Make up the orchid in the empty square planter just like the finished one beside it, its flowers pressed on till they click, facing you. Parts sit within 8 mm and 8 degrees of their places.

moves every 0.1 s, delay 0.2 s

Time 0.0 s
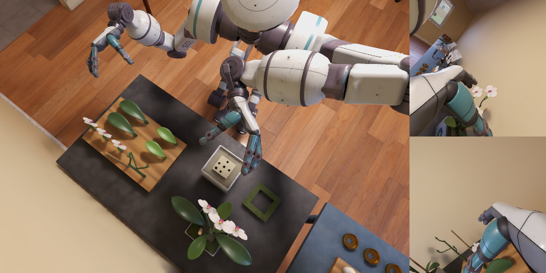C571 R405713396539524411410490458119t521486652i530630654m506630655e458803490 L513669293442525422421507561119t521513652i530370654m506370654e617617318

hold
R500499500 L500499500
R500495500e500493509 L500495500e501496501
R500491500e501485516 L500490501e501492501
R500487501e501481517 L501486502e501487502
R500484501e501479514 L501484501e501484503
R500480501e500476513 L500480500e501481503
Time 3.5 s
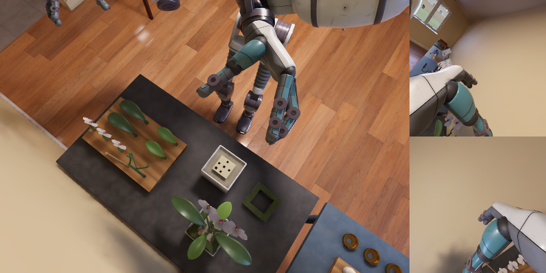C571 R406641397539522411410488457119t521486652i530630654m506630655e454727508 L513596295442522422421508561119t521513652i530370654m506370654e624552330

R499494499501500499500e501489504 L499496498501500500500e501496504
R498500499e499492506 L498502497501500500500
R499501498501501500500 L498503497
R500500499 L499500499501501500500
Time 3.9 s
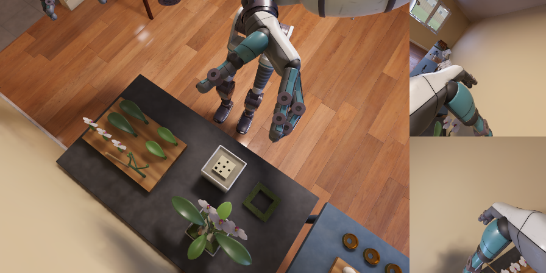C571 R406639396540523411410489457119t521486652i530630654m506630655e455722509 L513594294442524422421508561119t521513652i530370654m506370654e624549332

R501497500500500500500
L502496502500500500500
hold
B500501500
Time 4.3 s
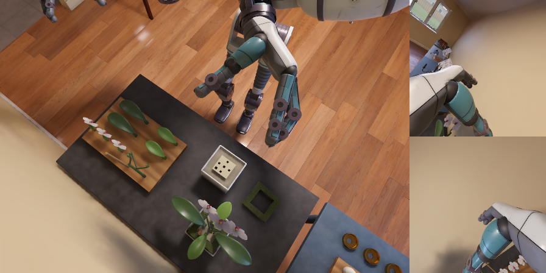C571 R405640396539524411410490458119t521486652i530630654m506630655e455722510 L512595293442525423422507562119t521513652i530370654m506370654e625550331

B500504498
L500498500 B501509496
R501498500 B502515494
B502520492
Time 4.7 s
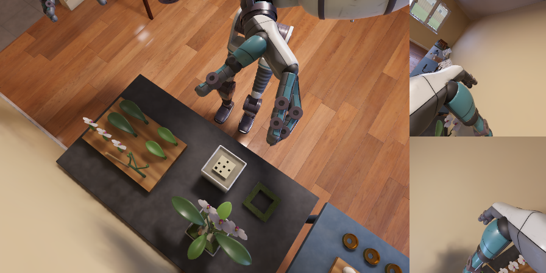C571 R406640396539524411410490458119t521486652i530630654m506630655e457722510 L512595293442525423422507562119t521513652i530370654m506370654e625550330

B502524490
B503527489
B503531487
B503533486
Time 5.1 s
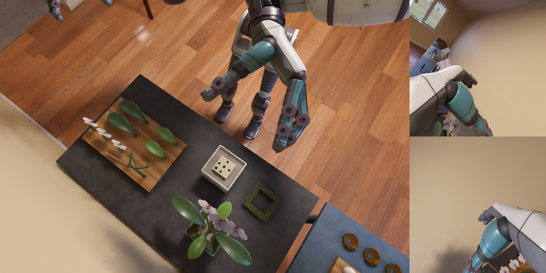C571 R412639395537524410409490460119t521486652i530630654m506630655e467722507 L516595289440525424423507564119t521513652i530370654m506370654e630550323

R501499499 B504535485
B504536485
B504537485
B504537485
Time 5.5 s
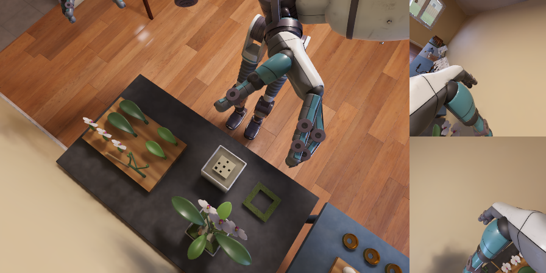C571 R422639394533523408407490464119t521486652i530630654m506630655e482722503 L522594283436525427426507567119t521513652i530370654m506370654e637549312

B504536485
B503533486
B503531487
B503528488
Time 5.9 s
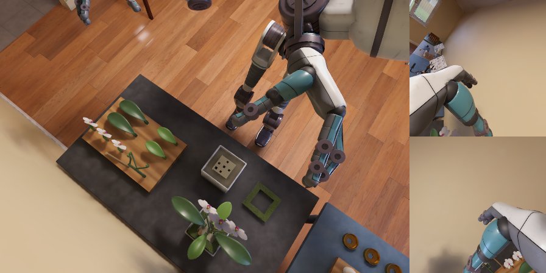C571 R433639391528524407406490469119t521486652i530630654m506630655e498722497 L528595276433525430429507570119t521513652i530370654m506370654e644549300

B503524490
B502520492
B501515493
B501510495
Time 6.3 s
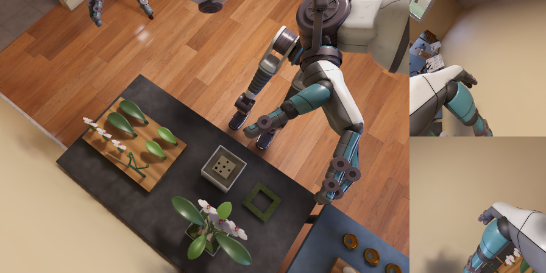C571 R441639388525524406405490472119t521486652i530630654m506630655e508722493 L532595271431525432432507573119t521513652i530370654m506370654e648549291

B501505498
hold
hold
hold
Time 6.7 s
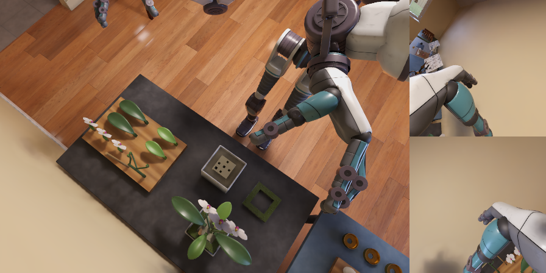C571 R444639388524524406404490473119t521486652i530630654m506630655e511722492 L533594269430525433432507573119t521513652i530370654m506370654e649549289

hold
hold
hold
L501500499
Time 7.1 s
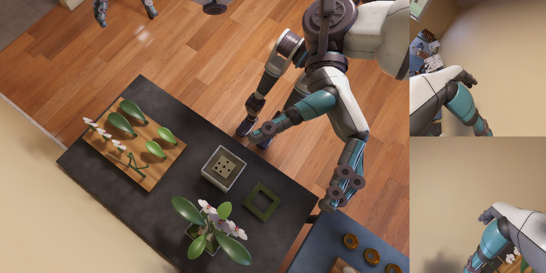C571 R443639388524524406404490473119t521486652i530630654m506630655e511722492 L532594269430525433432507573119t521513652i530370654m506370654e649549289

L501501499501500500500
L503501497
R500500500 L505501495502499500500e505497503
L508502494503499500500e508496504
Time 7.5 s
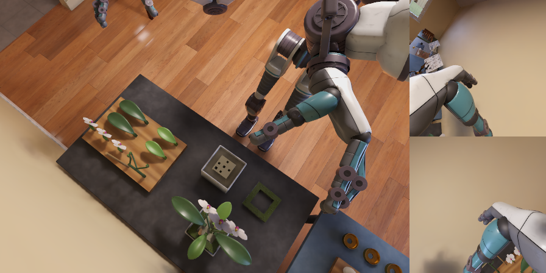C571 R443639388524524406404490473119t521486652i530630654m506630655e511722492 L533595269430525433432507573119t521514652i530370654m506370654e650550289

L510503493504499501500e511498503
L511504491505498501500e514498502
L513503490506498501500e516497504
L515505490507498501500e517496504
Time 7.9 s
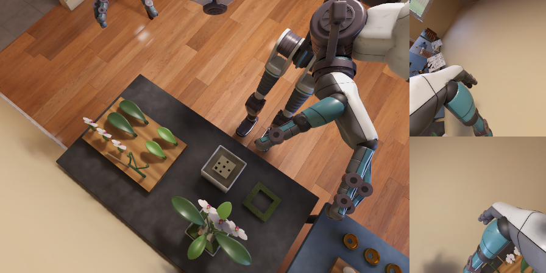C571 R443639388524524406404490473119t521486652i530630654m506630655e511722492 L536596266431528433431503572119t521514652i530370654m506370654e655549290

L517506489508498502500e519496505
L518505489508498503500e522497506
L520507488509497503500e524498505
L521508488511497503500e526499506
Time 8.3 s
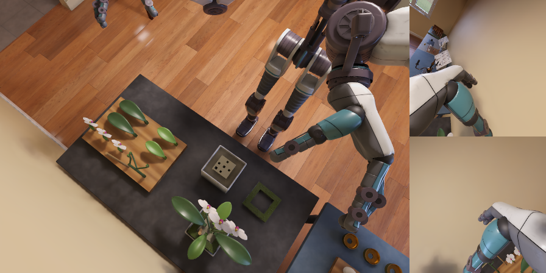C571 R443639388524523406404490473119t521486652i530630654m506630655e511722492 L543598261432533434429493570119t521514652i530370654m506370654e664547292

Re500499499 L522507489511497505500e529498509
L523510490512497506500e529501508
L524511491514497507500e531501510
L524509493514497508500e534502511
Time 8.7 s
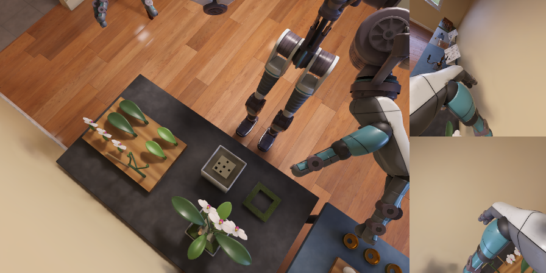C571 R443639388524524406404490473119t521486652i530630654m506630655e511722492 L552602256432538437427477565119t521514652i530370654m506370654e676547295

L525507495514497509500e534504512
L524513496516496510500e533508509
L522509498517496512500e535508511
L520509500517497514500e536510512
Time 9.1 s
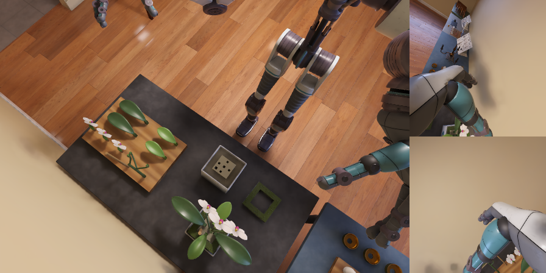C571 R443640388524524406404490473119t521486652i530630654m506630655e511722492 L563607254430542442429455554119t521514652i530370654m506370654e690550300

L519509502518497515500e536513512
L517509504518497516500e535516511
L514506506519497518500e535519511
L511503508519497520500e535522511
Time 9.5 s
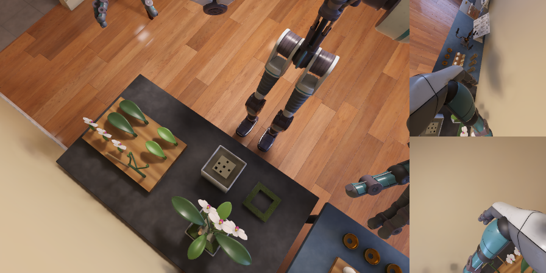C571 R443640388524524406404490473119t521486652i530630654m506630655e511722492 L571611255424540449440428535119t521514652i530370654m506370654e706555305

L508502509520497522500e533526509
L505498510520497523500e533527509
L503493510520497524500e530529508
L501491510521497525500e529533506
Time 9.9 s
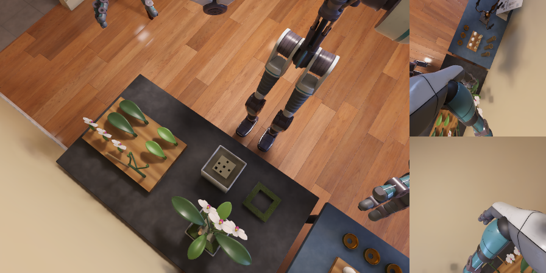C571 R443639388524523406404490473119t521486652i530630654m506630655e511722492 L575612258415527455466406508119t521514652i530370654m506370654e720566309

L500487509521497527500e527537505
L499483508521498528500e524539504
L498480508521498528500e521541502
L498477506522498528500e517541500
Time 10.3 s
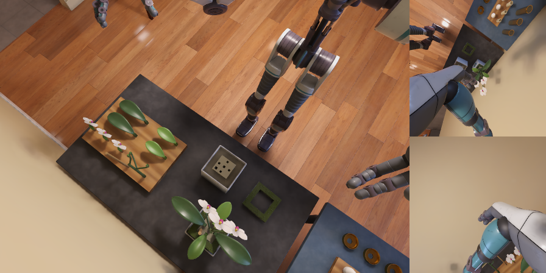C571 R443639388524523406404490473119t521486652i530630654m506630655e511722492 L575606263411507455505403477119t521514652i530370654m506370654e732580312

L498475503522498529500e514543498
L499472500522498530500e511546496
L500473498523498529500e506547493
L501473496524498528500e502548491
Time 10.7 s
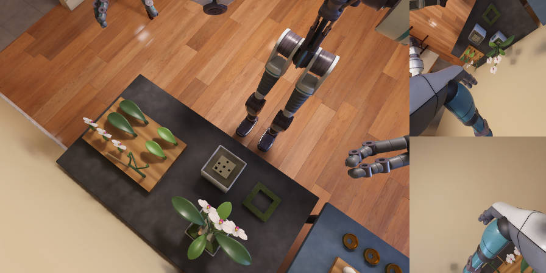C571 R443639388524523406404490473119t521486652i530630654m506630655e511722492 L574592264416482448548431446119t521514652i530370654m506370654e738597311

L501474493524498528500e499547489
L501476491524499527500
L500479489525499526500
L499483487526499525500
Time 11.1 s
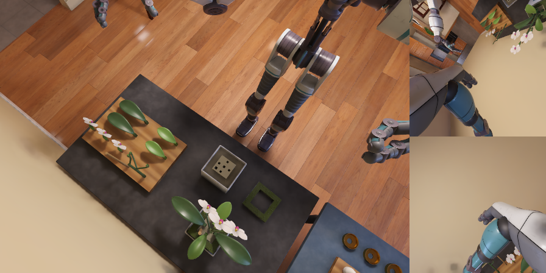C571 R444639388524523406404490473119t521486652i530630654m506630655e511722492 L575582262427472438568473432119t521514652i530370654m506370654e738616307

L496481486529500527500
L493488485528501523500e478539479
L492492486526500519500e476532480
L490495487526500517500e475529480
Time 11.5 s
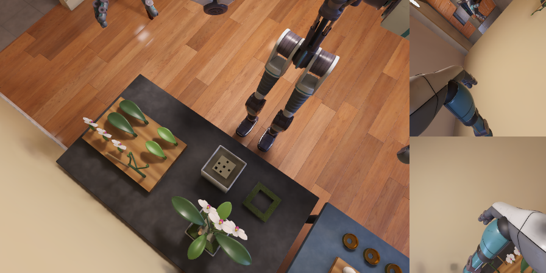C571 R444639388524524406404490473119t521486652i530630654m506630655e511722492 L575574256437474426569526432119t521514652i530370654m506370654e732631300

L489495488526500516500e473525480
L486501486527500515500e471522480
L485505485529499512500e470519480
L484511484530498509500e470514481
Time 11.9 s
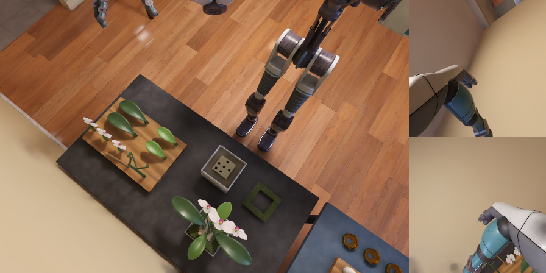C571 R443639388524524406404490473119t521486652i530630654m506630655e511722492 L571573249442491419557566452119t521514652i530370654m506370654e720642292

L483520483531497506500e471510482
L484525486530497502500e473507484
L485530490529497498500e475504486
L486534494528496496500
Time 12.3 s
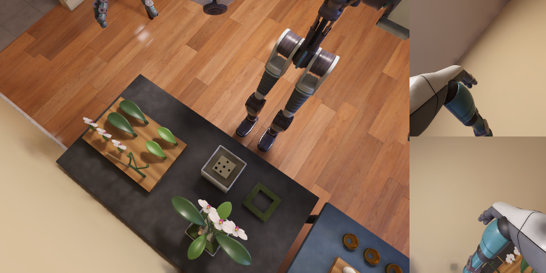C571 R443639388524524406404490473119t521486652i530630654m506630655e511722492 L564581242444521420548587489119t521514652i530370654m506370654e708646284

L487536499527497494500
L487539504526498491500
L487538510525499489500
L488537515524499488500
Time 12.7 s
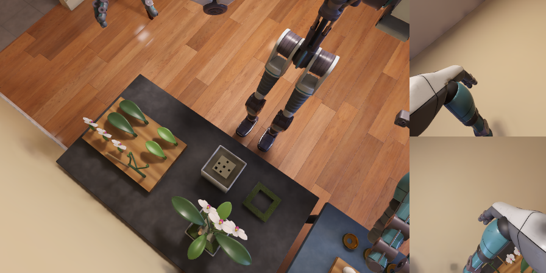C571 R443639388524524406404490473119t521486652i530630654m506630655e511722492 L557600242451560437555577530119t521514652i530370654m506370654e698646279

L489536517522499488500e478492488
L491533519520499488500e481488489
L494528518519499488500e482487491
L496521516516499489500e483487492
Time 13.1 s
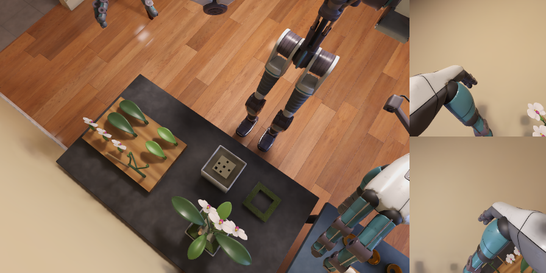C571 R443639388524524406404490473119t521486652i530630654m506630655e511722492 L553615249462583458565556551119t521514652i530370654m506370654e689644274

L497519513514498490500e485487493
L497519511512497491500e486488493
L499512510510497492500e488487495
L500511508509497493500e490488496
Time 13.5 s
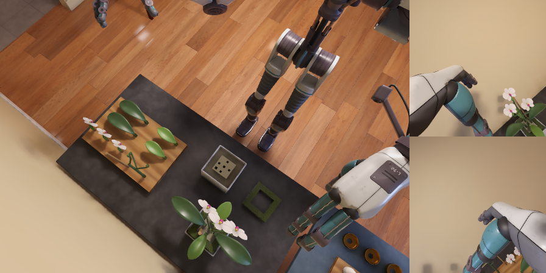C571 R443639388524524406404490473119t521486652i530630654m506630655e511722492 L552626257477595478571532563119t521514652i530370654m506370654e682638271

L500509507508497494500e491488496
L500510506507497494500e492490496
L501506505506497494500e493490497
L501505504505497495500e494490498
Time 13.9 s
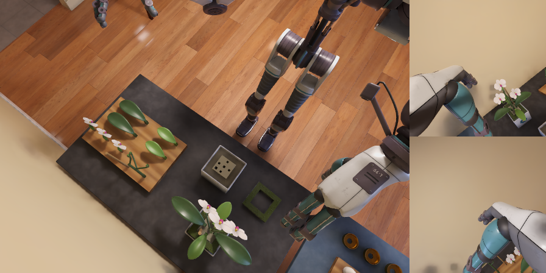C571 R443639388524524406404490473119t521486652i530630654m506630655e511722492 L553631261488599490570516570119t521514652i530370654m506370654e679634269

L501505503504497496500e495492498
L501505502503497496500e495493498
L502503502503497497500e496493499
L501502502502498497500
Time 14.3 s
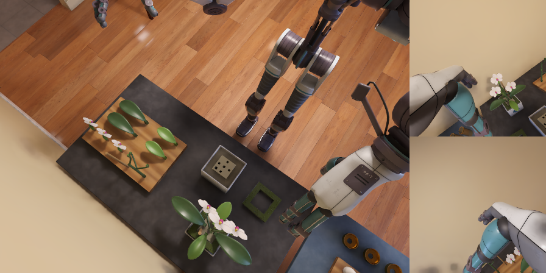C571 R443639388524524406404490473119t521486652i530630654m506630655e511722492 L553633262495600496567506574119t521514652i530370654m506370654e676630268

L501502502502499498500
L501502501501499498500
L501501500501499499500e500496500
hold
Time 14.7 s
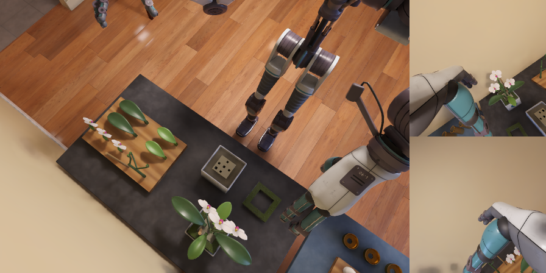C571 R443639388524524406404490473119t521486652i530630654m506630655e511722492 L554634263500600499565501576119t521514652i530370654m506370654e675629268

hold
hold
hold
Lt500504499i500494498m500498499
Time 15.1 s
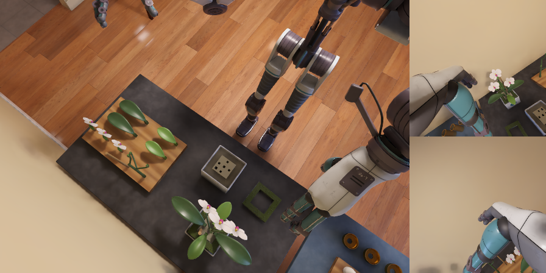C571 R443639388524524406404490473119t521486652i530630654m506630655e511722492 L554635264500600500565500576119t521514652i530370654m506370654e675628268

Lt500514494i500487493m500489494
Lt500522487i500476483m500485489
Lt501524482i500476480m500476482
Lt499517485m500484486
Lt498509491i500492491m500490492
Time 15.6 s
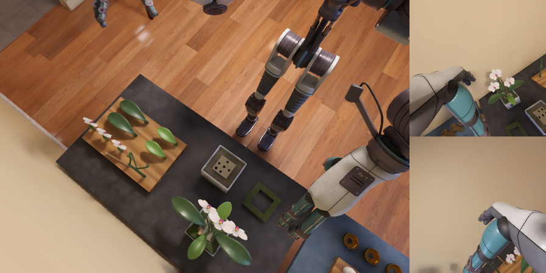C571 R443639388524524406404490473119t521486652i530630654m506630655e511722492 L554635263500600500565500576119t522536640i530349640m506353643e675628268

Lt500503496m500494495
hold
L500502501t501498500i500502502m500502502
L500512501t500494504i500505506m500507507
